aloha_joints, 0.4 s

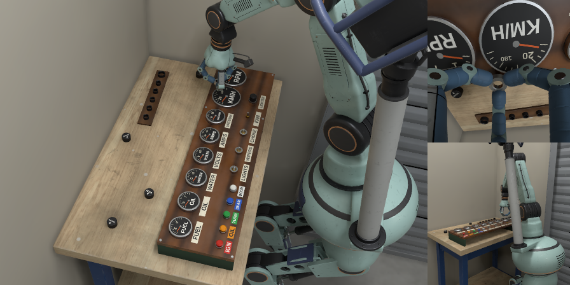R joints 29 11 114 7 45 -84, 356 -198 88, 1 0 -100, 63 78 0, 16, tips 0 -17 131, 14 7 131, -14 8 131. Torso joints 172. Camera 172 896 1084, 11 -65 -75, -97 -22 5
[0.499, 0.186, 1.995, 0.130, 0.785, -1.471, 0.11, 0.000, -0.017, 0.131, 0.014, 0.007, 0.131, -0.014, 0.008, 0.131, 0.172]

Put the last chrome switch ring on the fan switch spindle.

[0.438, -0.057, 2.310, 0.116, 0.718, -1.465, 0.01, 0.000, -0.009, 0.127, 0.002, 0.001, 0.123, -0.002, 0.001, 0.123, 0.172]
